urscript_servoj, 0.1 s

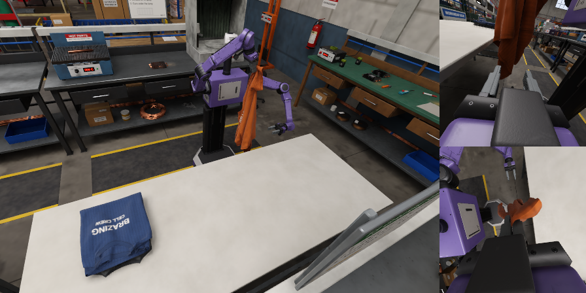R joints 137 14 102 56 10 -140 30, 410 -6 1397, 0 41 -91, 100 0 0, 7. L joints 71 67 58 76 160 101 8, 414 292 831, 0 -100 0, -100 0 -1, 50. Torso joints 729. Base. Camera 1482 -787 1909, -65 36 -67, 43 90 7
servoj([2.3838, 0.2440, 1.7728, 0.9788, 0.1662, -2.4451, 0.5183]) # right
rq_move(236) # right
servoj([1.2414, 1.1733, 1.0125, 1.3297, 2.8005, 1.7713, 0.1427]) # left
rq_move(119) # left
set_torso([0.729])
set_base([0.000, 0.000, 0.0000])

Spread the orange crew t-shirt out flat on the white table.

servoj([2.3842, 0.2447, 1.7736, 0.9793, 0.1656, -2.4444, 0.5179]) # right
rq_move(234) # right
servoj([1.2272, 1.1812, 1.0194, 1.3620, 2.8461, 1.7454, 0.1327]) # left
set_base([0.000, 0.000, -0.0006])
